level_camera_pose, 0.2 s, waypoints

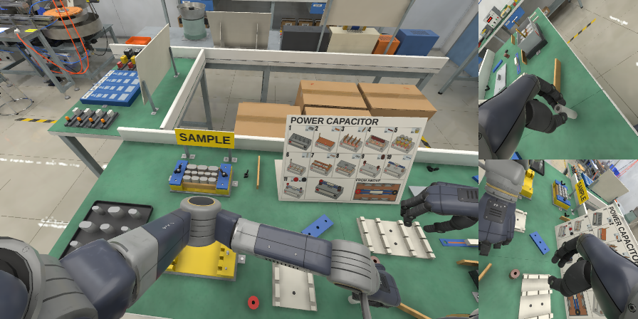R 407 444 181, -1 100 0, -85 -1 52, 23, tips 15 28 124, 24 66 125, 6 66 125, -10 41 66, -21 39 59. L 296 587 57, 0 100 0, -99 0 10, 9, tips 15 -35 124, 24 -60 125, 6 -59 125, -10 -40 62, -21 -39 56. Base. Head 6 50. Camera 650, 0 77 64, 100 0 0
R602611295499600500415499552023t500500500i500500500m500500500r500500500l500500500 L574647264500600500401500510009t500500500i500500500m500500500r500500500l500500500 B500500500 E500500

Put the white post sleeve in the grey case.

L573642265500600500400500510000t502483494i498508497m500508496r500500497l501500498
